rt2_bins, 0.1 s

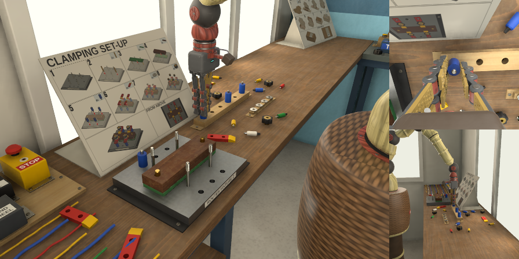R 564 -30 57, 1 0 -100, 11 -99 0, 20. Base. Camera 7 630 460, 59 -65 -49, -75 -67 -1

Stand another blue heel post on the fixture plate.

0 128 128 129 128 128 128 235 128 128 128
